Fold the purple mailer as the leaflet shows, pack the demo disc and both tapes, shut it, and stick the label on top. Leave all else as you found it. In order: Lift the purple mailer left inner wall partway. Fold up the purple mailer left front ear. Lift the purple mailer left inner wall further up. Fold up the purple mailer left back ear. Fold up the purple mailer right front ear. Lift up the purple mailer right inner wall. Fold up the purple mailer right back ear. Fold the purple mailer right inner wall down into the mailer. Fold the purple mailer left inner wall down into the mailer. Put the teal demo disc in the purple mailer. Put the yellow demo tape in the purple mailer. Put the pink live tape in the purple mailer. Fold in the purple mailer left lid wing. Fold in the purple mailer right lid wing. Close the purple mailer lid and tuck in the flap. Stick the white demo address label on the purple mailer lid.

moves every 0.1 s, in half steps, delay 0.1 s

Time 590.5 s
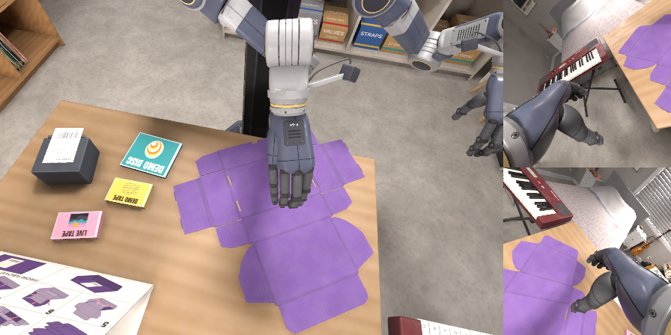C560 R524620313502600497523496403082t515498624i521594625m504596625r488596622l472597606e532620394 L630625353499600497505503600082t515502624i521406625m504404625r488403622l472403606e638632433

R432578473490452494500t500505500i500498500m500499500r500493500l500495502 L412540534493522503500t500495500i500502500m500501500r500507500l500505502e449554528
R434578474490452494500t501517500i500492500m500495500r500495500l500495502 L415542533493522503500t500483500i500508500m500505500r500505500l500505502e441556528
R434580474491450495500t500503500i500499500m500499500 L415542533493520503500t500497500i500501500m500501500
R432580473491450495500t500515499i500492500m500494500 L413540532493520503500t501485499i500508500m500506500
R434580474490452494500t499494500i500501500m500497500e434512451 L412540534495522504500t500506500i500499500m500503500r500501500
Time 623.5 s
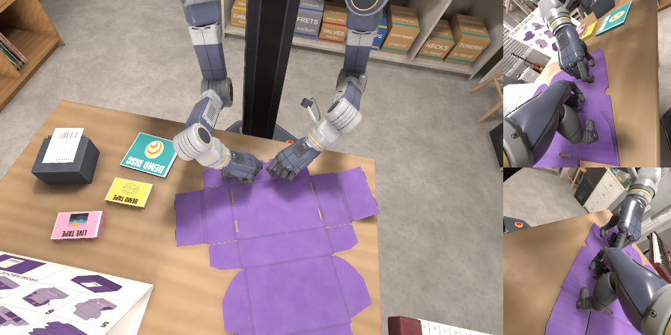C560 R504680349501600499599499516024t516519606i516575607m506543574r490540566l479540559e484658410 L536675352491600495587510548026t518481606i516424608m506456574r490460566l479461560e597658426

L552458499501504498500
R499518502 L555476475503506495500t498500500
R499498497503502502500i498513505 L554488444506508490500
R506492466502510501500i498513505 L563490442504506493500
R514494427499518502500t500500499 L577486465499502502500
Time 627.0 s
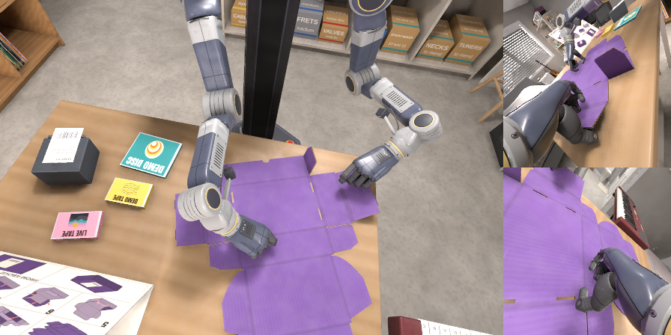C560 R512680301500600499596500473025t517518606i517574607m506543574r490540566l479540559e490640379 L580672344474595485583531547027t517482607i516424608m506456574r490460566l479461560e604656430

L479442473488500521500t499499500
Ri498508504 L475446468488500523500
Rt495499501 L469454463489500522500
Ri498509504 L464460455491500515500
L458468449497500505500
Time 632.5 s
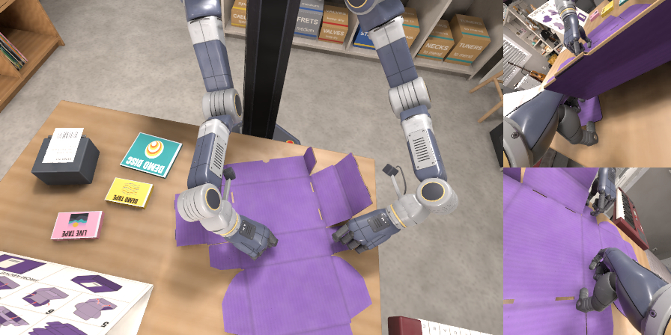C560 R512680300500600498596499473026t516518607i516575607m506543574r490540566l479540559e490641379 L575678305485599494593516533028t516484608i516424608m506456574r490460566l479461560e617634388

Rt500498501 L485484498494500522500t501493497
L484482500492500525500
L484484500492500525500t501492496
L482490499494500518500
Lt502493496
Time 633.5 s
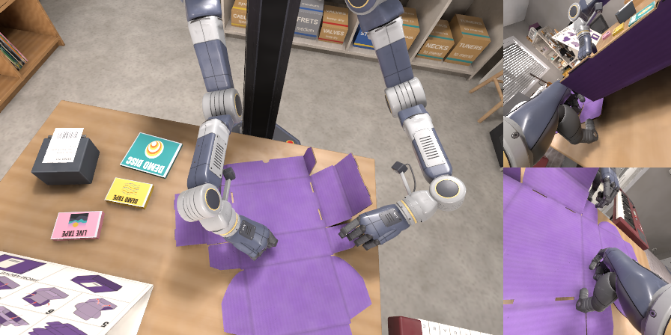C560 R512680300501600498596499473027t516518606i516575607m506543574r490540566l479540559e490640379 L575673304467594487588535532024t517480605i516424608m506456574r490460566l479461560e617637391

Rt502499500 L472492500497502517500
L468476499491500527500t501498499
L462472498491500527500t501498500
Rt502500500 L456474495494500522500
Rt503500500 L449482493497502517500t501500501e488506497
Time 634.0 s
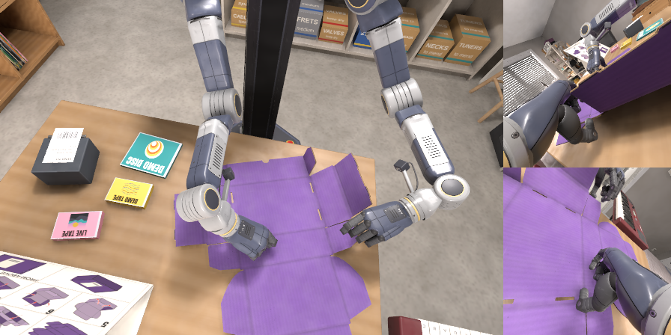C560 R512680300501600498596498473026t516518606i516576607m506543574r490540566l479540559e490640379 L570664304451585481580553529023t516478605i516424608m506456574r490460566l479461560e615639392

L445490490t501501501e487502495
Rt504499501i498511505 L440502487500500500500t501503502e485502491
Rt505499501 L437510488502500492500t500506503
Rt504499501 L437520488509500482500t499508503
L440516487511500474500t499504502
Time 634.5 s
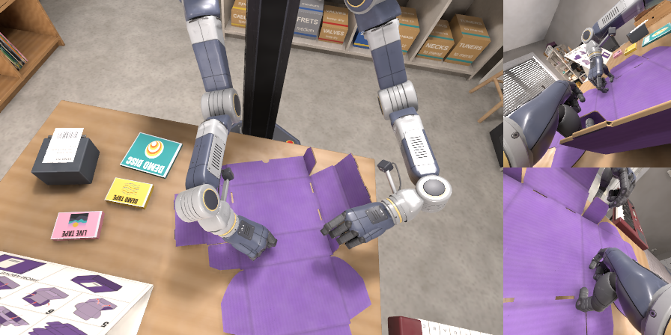C560 R511680300501600498596498474026t517519606i517576607m506543574r490540566l479540559e489640379 L556663301454587484582549529026t517481606i516424608m506456574r490460566l479461560e612638389

Ri497510505 L446526489511500469500
L451532489511500467500
L455538489510498468500
L461544491508498475500
Rt503499501i497509505 L471544494507500481500t500500499
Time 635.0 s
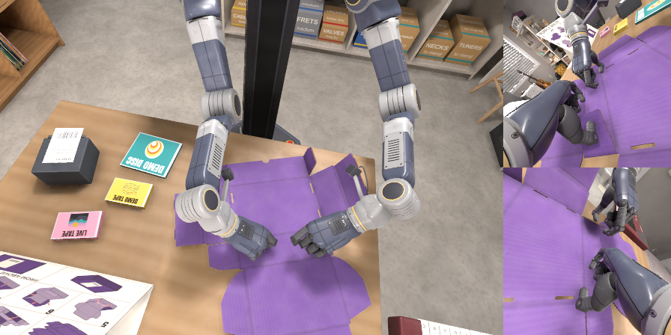C560 R512680300501600498597498474026t517518606i517576607m506543574r490540566l479540559e490640379 L544673299481598493592521533028t516483608i516424608m506456574r490460566l479461560e606632379

L481538496504500486500
L490530497502500492500t500499499
L496524500503500495500
L496524500t500499500
L496522500
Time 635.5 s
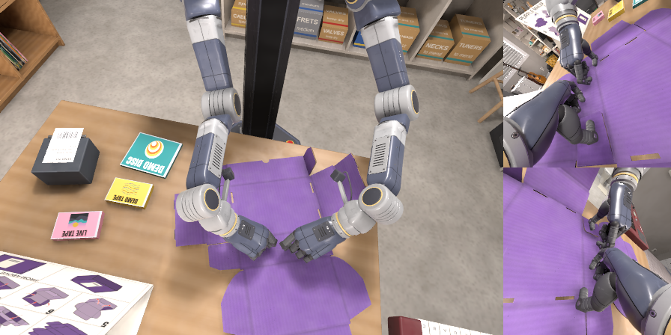C560 R512680300501600498596499474026t517518606i516576607m506543574r490540566l479540559e490640378 L542677298489599496593512534026t517481606i516424608m506456574r490460566l479461560e603630376

L500514500500498500500e509504505
L506504501500494500500
Ri497509506 L520482502503486499500
R500536507503500502500 L535458504503480499500t501502501
Rt502499501 L547452512501484498500
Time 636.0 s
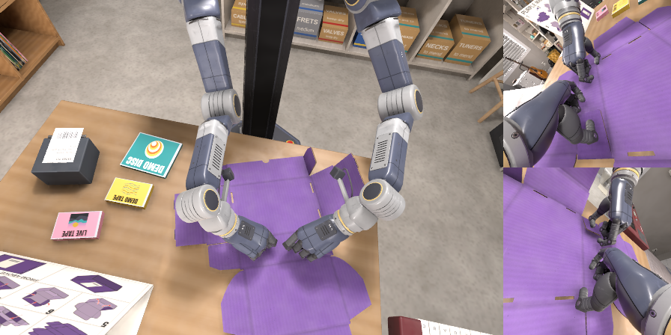C560 R512680300501600498597498474026t517518606i516576608m506543574r490540566l479540559e490640379 L546673299491600496590510543026t517481606i516424608m506456574r490460566l479461560e609630378

R500534507t502500501 L551464524502492497500
R500518507i497509505 L538480549503502495500t499500500
R498498511 L522492576505508491500e538512541
R485484526502500501500 L500500593508512491500e529514541
R471476545500498500500t498500499i498506502 L481504598510514492500e514518534
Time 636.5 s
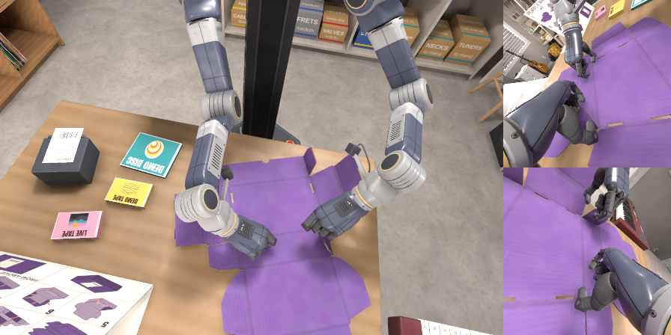C560 R510678302501600500597499474030t519518607i515583612m506543574r490540566l479540559e490642380 L554668314497600499591503542027t516482607i516424608m506456574r490460566l479461560e619633388

R451478566499496497500i500498498 L455510594511514497500e497520524
R437490581499496495500i501493496 L438518584512516503500
R430498586499496495500t499500500i502493496e484534551 L436528571512514503500
R428500585500494496500i501495497e484530546 L446536556510512503500
R431498584501494494500 L468542534
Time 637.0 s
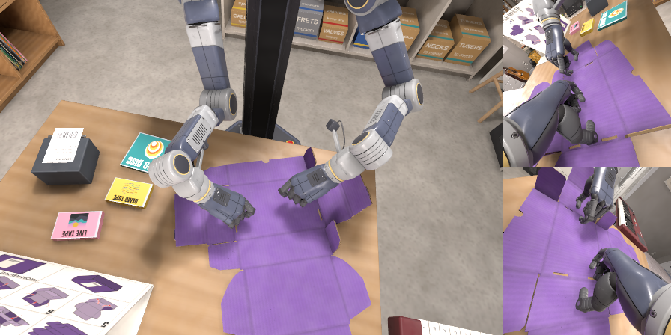C560 R494675322505600498597495478027t517518606i516576608m506543574r490540566l479540559e486651393 L540674336497600509595500530027t516482607i516424608m506456574r490460566l479461560e616640394

R434498584501494494500 L489546514502502501500
R440500576500494496500 L498536503
R448502564500496496500e466518538 L499524502
R460508551500496496500e455516541 L501524503
R481524533e472512535 L499532502i500501500
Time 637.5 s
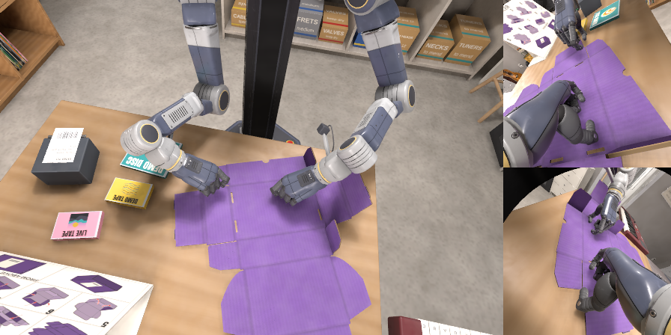C560 R480675341510599497598490482026t516518606i516576607m506543574r490540566l479540559e477657405 L539680337496600509595501530026t516481606i516424607m506456574r490460566l479461560e614642396

R500530516 L499538502
R512524507
R518514501
R519506500 Li499501501
R516502500
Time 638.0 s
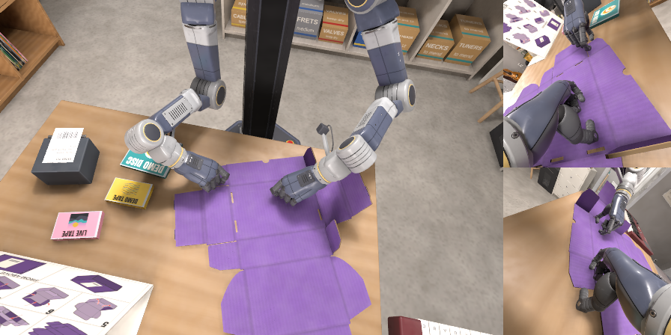C560 R482680344510599497598490482027t516517607i516576607m506543574r490540566l479540559e477658410 L539680337498600509595500530026t517481606i517425607m506456574r490460566l479461560e614642396

R512504500t501502500 Li499501502
Lt499501501
Rt502504499
L499538502503502502500
Rt502505499 Li499500502
Rt503506498 Lt498501501
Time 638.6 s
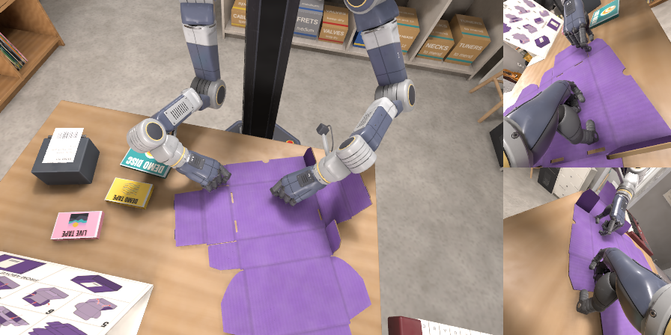C560 R482679344510600497598490482028t515516607i516576607m506543574r490540566l479540559e477658411 L539680337498600509596500529026t517482606i516425607m506456574r490460566l479461560e614642395

Lt498501502
Li499499503
R510502499500500496500t503506498 Lt497501502
R510496499500500493500t503506498
R512490500498500487500t503507497
R512486500497500482500 Lt497500502
R512482500497500477500t503508496 Li499498503
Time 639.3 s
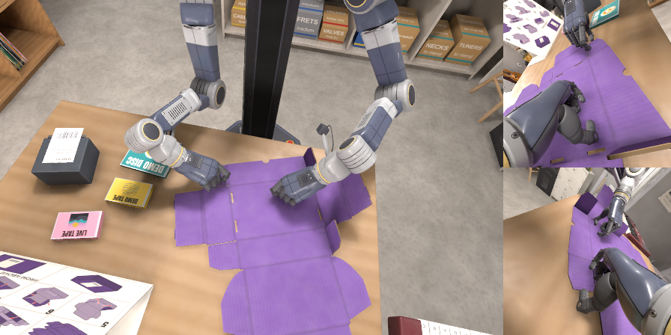C560 R482678344516599496597483482028t515516608i516576607m506543574r490540566l479540559e477658410 L539680337497600509596500529026t517482606i516426607m506456574r490460566l479461560e614642395

R514478499495500469500t504508496
R514482499495500469500t504508495 Li499497503
R516492500t504509495
hold
Rt504506497 Lt497499502i499496503
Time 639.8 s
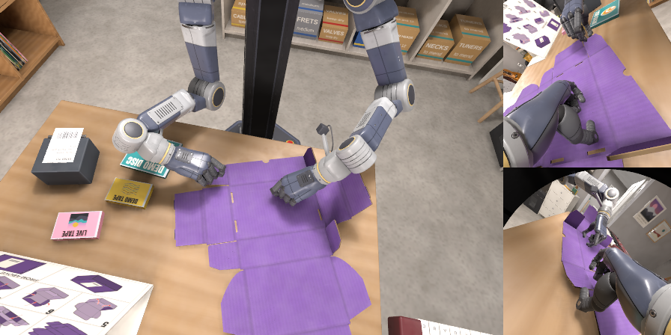C560 R482673344534594492592465483024t516520605i516576607m506543574r490540566l479540559e476658409 L539680337497600509596500529026t517482606i516426607m506456574r490460566l479461560e614642396

Rt504504498 Lt496499502
Rt504503499
Rt503502499
R523504500501500491500t502502500 Li499495503
R527488502497500477500t502501500
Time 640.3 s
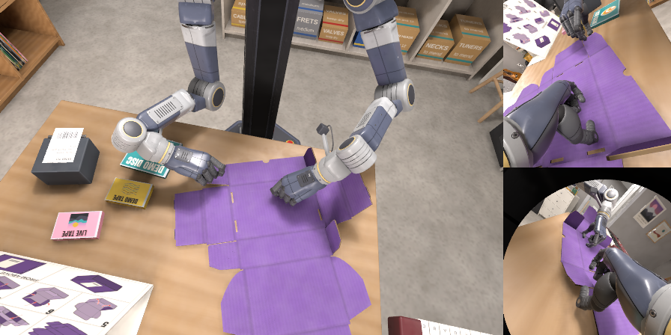C560 R482672344535593492592464483023t517521605i516576607m506543574r490540566l479540559e476658409 L539680337497600509596500530026t517482606i516426607m506456574r490460566l479461560e614642396

R531476502497500470500t502502500
R538474502498500473500 Lt496499502
R546480502496498479500t502502500 Li499495503
R552486503497500486500t501500501 Li499495503
R556494503t501498502 Li499495503
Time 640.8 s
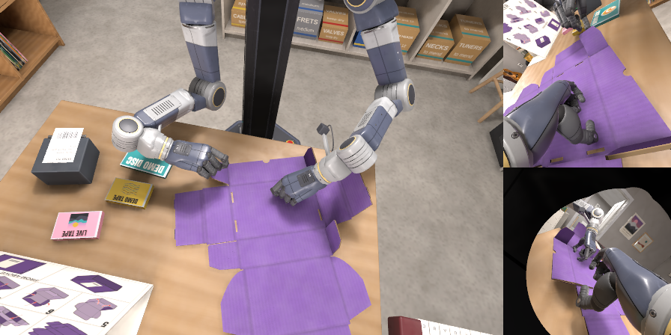C560 R489663345553584489583446485021t518524604i516576607m506543574r490540566l479540559e477658411 L539680337497600509595500530026t516481606i516425607m506456574r490460566l479461560e614642396

R559502503502500501500t500495503
R562512502506500510500t499491504 Li499495503
R558512504506500522500t499495502
R554520507506500529500t499497501
R551528505504502533500t499498501
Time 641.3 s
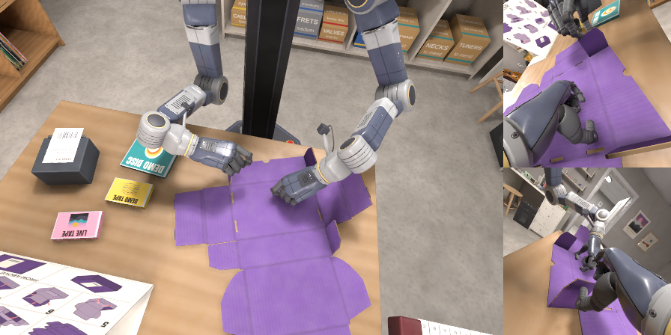C560 R504664347543590492588456484027t518518607i516576607m506543574r490540566l479540559e478660417 L539680337497600509595500530025t516481606i516425607m506456574r490460566l479461560e614642396

R547536503504502533500t499499500 Lt496500503
R541542501506500529500
R534544502506500525500 Lt496501503
R525542501503500518500t499501499 Li499494504
R514536499502500513500
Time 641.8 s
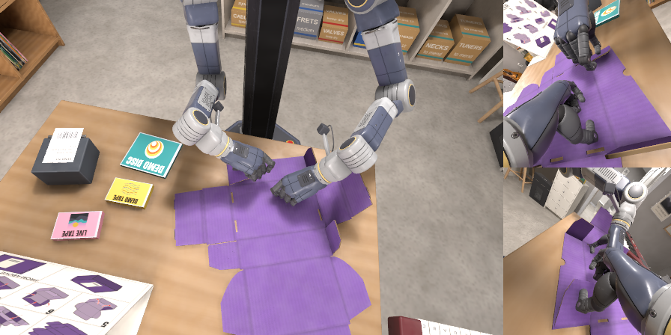C560 R515674349517598497597483482028t516516607i516576607m506543574r490540566l479540559e478660420 L539680337497600509595500530025t516481606i516425607m506456574r490460566l479461560e614642396

R507528497502500508500t500502499 Li498494504
R504522498t501501500
R504522498
R504518498501498498500t501502501
R501514498500498500500t501504500i501495499m500500499r500500499 Lt496501503
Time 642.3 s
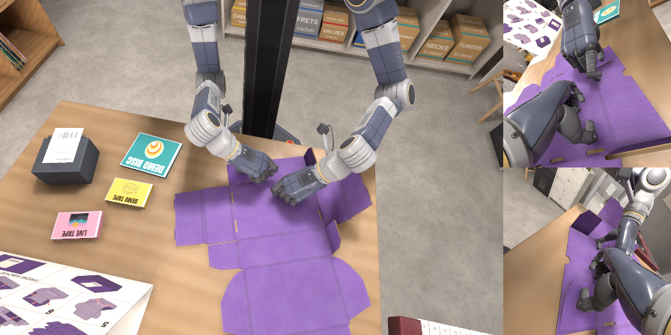C560 R515677349511599497598488481025t516519606i516576607m506543574r490540566l479540559e478660420 L539680337497600509595500530026t516481606i516425607m506456574r490460566l479461560e614642396

R494500499496494500500t501511498i502488496m500500497r500500497l500500498
R479476499490488501500t502518495i503482493
R464456502485484502500t502518495i503485494m500500497r500500497l501500497
R456454504478480506500t500493502i499508504m500500502r500500502l500500502
R450460510476480509500t499489504i498509506m500500503r500500503 Li498493503
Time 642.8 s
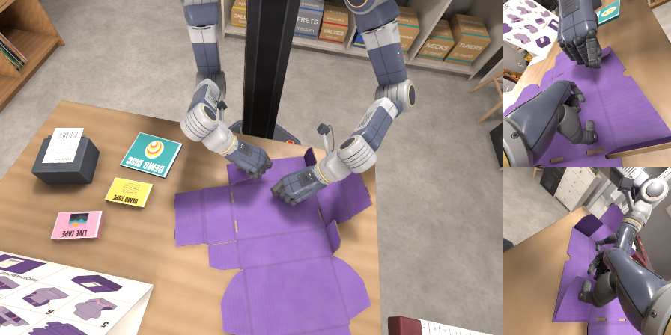C560 R510671350509599488599490492000t518537602i520558601m506543571r490540563l479540557e478660419 L539680337497600509595500530026t516481606i516425607m506456574r490460566l479461560e614642396

R446466517476480509500t499491504i498508505m500500502r500500502l500500502
R445472530474482508500t500499501m500500501r500500501l500500501 Li498493504
R447474545470486508500
R456482546474490505500t501504500i501495500
R470494531484492504500t500505500
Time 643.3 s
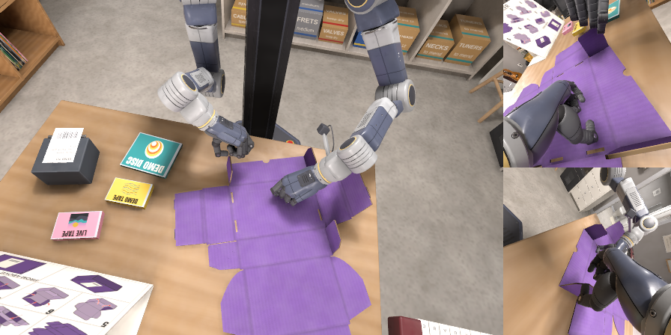C560 R496661358505593463599498510014t517527606i517568608m506543574r490540566l478539559e476660429 L539680337497600509595500530026t516481606i516425607m506456574r490460566l479461560e614642396

R483508513493496503500i500495500 Li498492504
R492518502497498501500i500495500
R497522498i500495500 Lt495501504
R498522496t500502500i500495500
R498522496t500503500i500495500 Lt495502504
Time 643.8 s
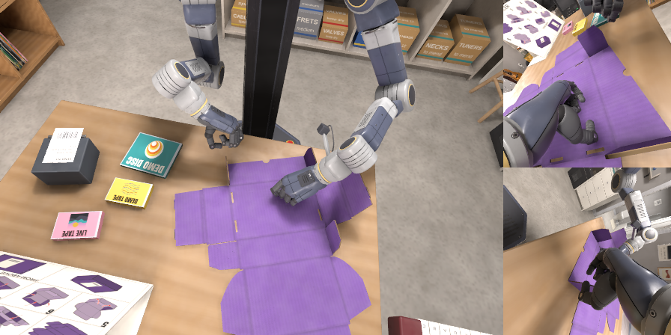C560 R492664361505590457599500513004t517532606i518559608m506543574r490540566l478539560e475660435 L539680337497600509595500530026t516481606i516425607m506456574r490460566l479461560e614642396

R500522496t500504500i500495500
R501520494i501495500
R499514490t501503500i501495499
R499510486t500503500
R501504482t500503500
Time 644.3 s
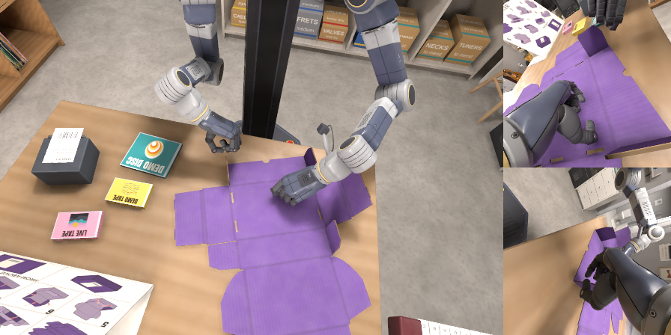C560 R492668360505590457599500513000t518536606i519552608m506543574r490540566l478539560e474660437 L539680337497600509595500530026t516481606i516425607m506456574r490460566l479461560e614642396

R503500483t500503500i500499500
Rt500504500
R499502495503500499500t500505500 Li498491504
Rt500502499i500498499 Lt496502504
Rt500502498i500496498m500500498r500500498l501500498
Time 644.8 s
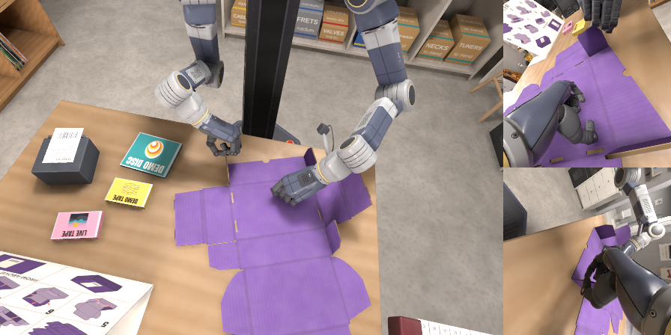C560 R493668358506591458599500513000t517541607i519552608m506543574r490540566l478539560e475660434 L539680337497600509595500530026t516481606i516425607m506456574r490460566l479461560e614642396

R500498488502500501500m500500497r500500497
R500488472506500501500m500500497r500500497l501500497
R501480459511500502500t501502499m500500497r500500498
R503476455512500500500r500501498l500500498
R505478452512500500500t500508496i501492496
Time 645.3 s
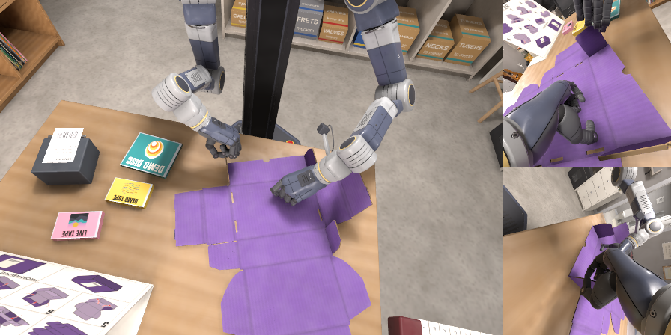C560 R493665353505593463599500513000t519540606i519551607m506543570r490540562l479539556e477660421 L539680337497600509595501530026t516481606i516425607m506456574r490460566l479461560e614642396

R506484448512500503500t501515491i503486491m500501498r500501498l500501498
R507488446512502503500t501520487i503483487m500500497r500501497l500501498e497488431
R507494446513502501500t501519488m500500497l500501498e485486440 Lt496503504
R505502445513500501500m500500497r499501497l500501498e484484444
R505508445512500503500l500501498e491482448
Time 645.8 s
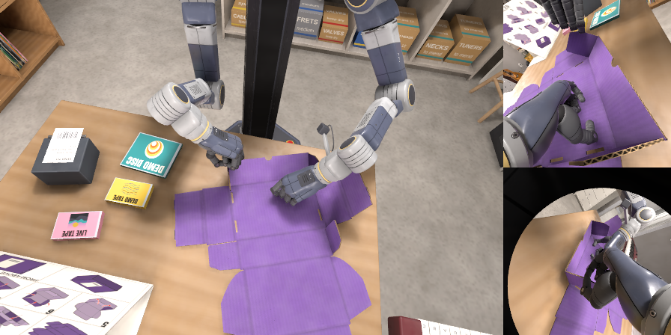C560 R495659342504596474599500513000t518540606i520551608m506543566r490542559l479541553e476656403 L539680337497600509595501530026t516481606i516425608m506456574r490460566l479461560e614642396

R506512448512502503500m500501498r499501498l500501498
R506518450513500501500m500501498r500501498
R506522450513500501500 Lt497503505
R504528454512500503500
R505530461511500502500
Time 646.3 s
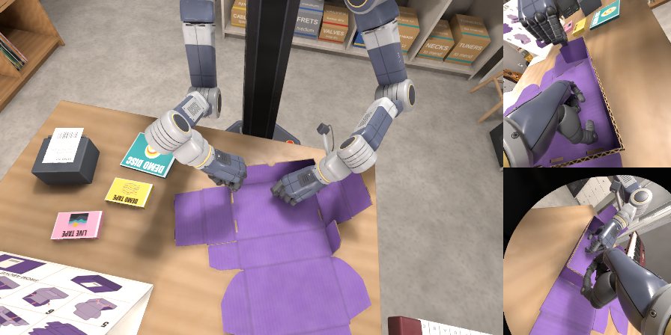C560 R497662330502599485599500513000t518541606i520550607m506545563r490543556l478542551e476651391 L539680337497600509595501530026t516481606i516425608m506456574r490460566l479461560e614642396

R503526472509500501500 L499540502
R501516487
R496502507496502500500
R493484528491502499500t502517489i503485489 L499538502
R488464547487500499500t501509494i501494495m500499504r500500503l501498502e474520536 L499536502t497504504
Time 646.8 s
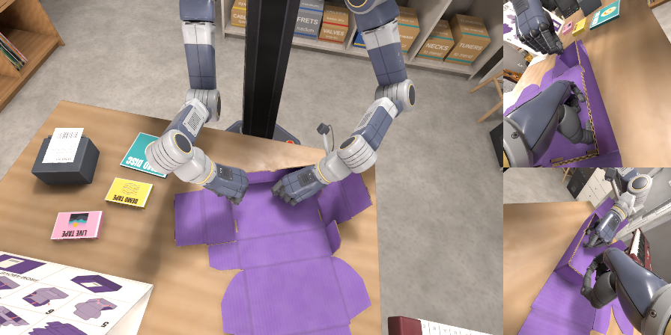C560 R497662327502599487599500513000t518541606i520550607m506545563r490543556l478542551e476651391 L539680337497600509596500530026t516481606i516424608m506456574r490460566l479461560e614642396

R486454547488502497500t500498499i499505500m500498508r500498508l501498506e447514531 L494524499
R479458534495504497500t499485501i497519501m500500507r500498506l501498507e437504516 L484506492500502500500
R466476510504508498500t498479502i496525502m500500506r500499503l500499505e445492498 L465496477498504499500
R449500481512512500500m500500505r500500502e458484484 L436498455496506500500t498503503
R439516461519516500500t499489502i499509500m500500503r500500502l500500502e458478477 L415500444496508500500t501491499i502511497m500500498r500500498l500500498
